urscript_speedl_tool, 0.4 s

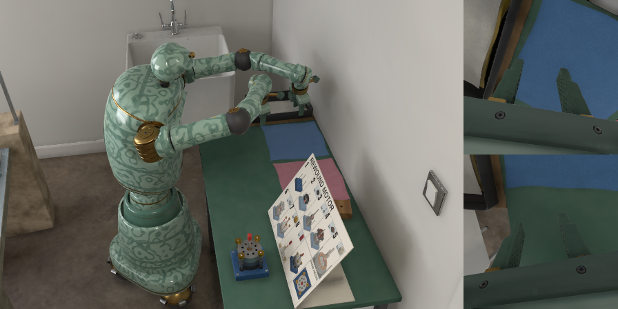R 93 1207 1714, 3 96 28, 34 26 -90, 45. L 261 1208 1781, 4 96 27, 34 24 -91, 45. Base. Camera 1335, -2 63 77, 100 2 0

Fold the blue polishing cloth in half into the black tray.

speedl(in_tool([0.000, 0.000, 0.000, 0.00, 0.00, 0.00]), a=5) # right
rq_move(151) # right
speedl(in_tool([0.000, 0.000, 0.000, 0.00, 0.00, 0.00]), a=5) # left
rq_move(152) # left
set_base([0.078, -0.112, 0.161])
